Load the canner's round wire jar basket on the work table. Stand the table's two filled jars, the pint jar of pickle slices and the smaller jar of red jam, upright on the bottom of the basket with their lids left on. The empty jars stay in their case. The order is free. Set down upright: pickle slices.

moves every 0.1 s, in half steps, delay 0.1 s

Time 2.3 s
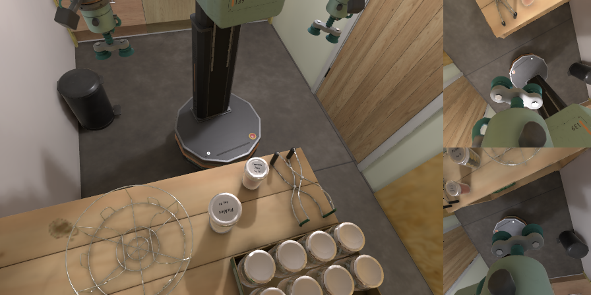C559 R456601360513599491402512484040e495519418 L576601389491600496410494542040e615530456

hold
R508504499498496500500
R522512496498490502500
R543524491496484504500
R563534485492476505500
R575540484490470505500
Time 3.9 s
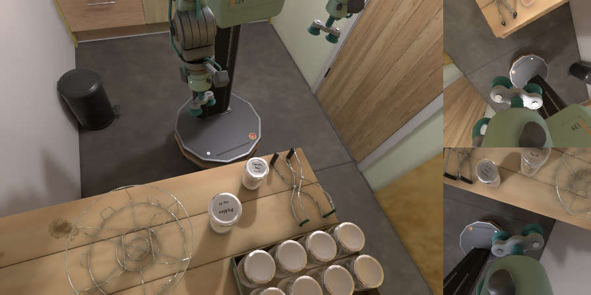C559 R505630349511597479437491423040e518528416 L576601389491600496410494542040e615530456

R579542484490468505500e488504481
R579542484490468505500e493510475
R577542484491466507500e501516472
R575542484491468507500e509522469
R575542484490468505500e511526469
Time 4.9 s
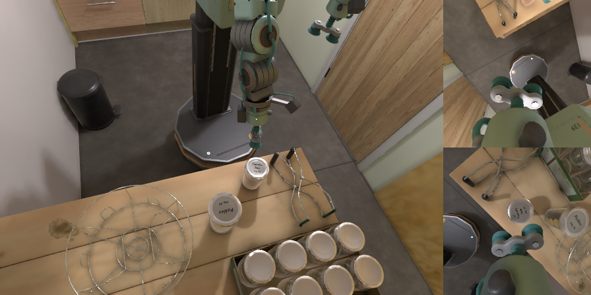C559 R540649342515595471483474405040e521536405 L576601389491600496410494542040e615530456

hold
R500500500
R504510498502500502500e497506490
R509524493505502506500e496516476
R516546484507502511500e512536465
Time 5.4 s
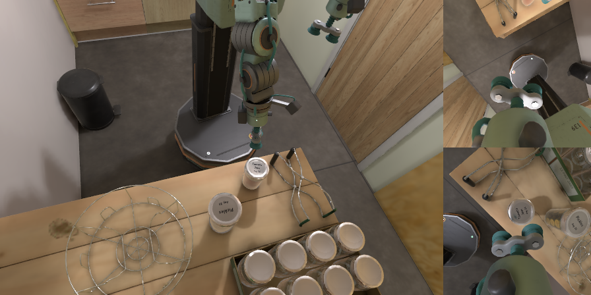C559 R540650342514595472483475405040e521537404 L576601389491600496410494542040e615530456

R522572478510502519500
R520580478512502521500
R514572480510502519500e522566458
R507552487505502514500e506548465
R499532492
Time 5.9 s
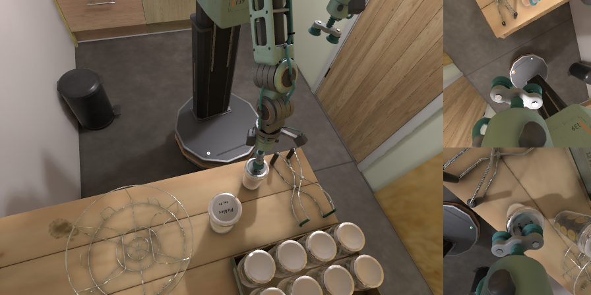C559 R545669336498598482485482403040e527552393 L576602389491600496410493542040e615530456

R497518494500500500500
R497516494
R499512494
hold
hold
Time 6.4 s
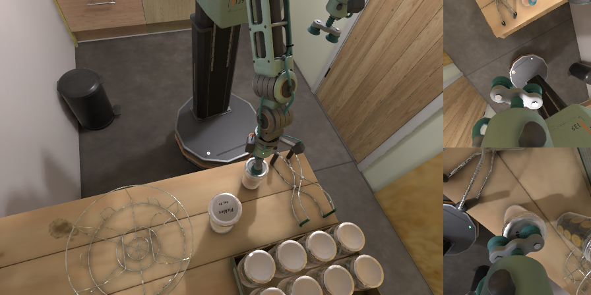C559 R544673335497598482485482403040e527557389 L576601389491600496410494542040e615530456

R500504500
R500504500500500500460
hold
hold
hold
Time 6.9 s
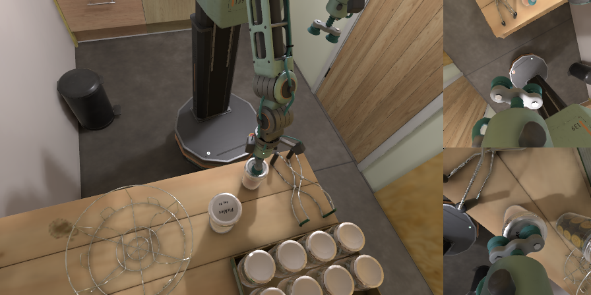C559 R544673335497598482485482403000e527558389 L576601389491600496410494542040e615530456

hold
hold
hold
R500498502
R500490502
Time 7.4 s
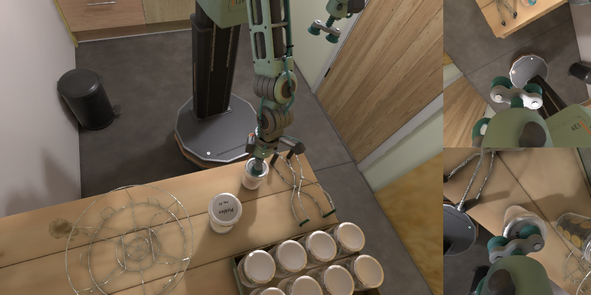C559 R544673335497598482485482403000e527558389 L576601389491600496410494542040e615530456

R500470500
R500448500
R496424498
R492402497
R483394490
